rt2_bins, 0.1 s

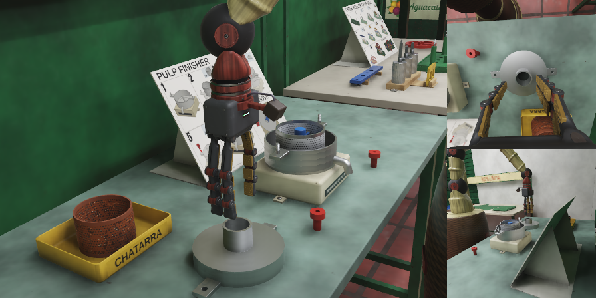R 523 108 126, -1 -2 -100, 29 96 -2, 71. Base. Camera 311 825 510, 29 -88 -37, -96 -29 -5

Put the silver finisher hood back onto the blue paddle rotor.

0 128 128 123 128 128 128 117 128 128 128
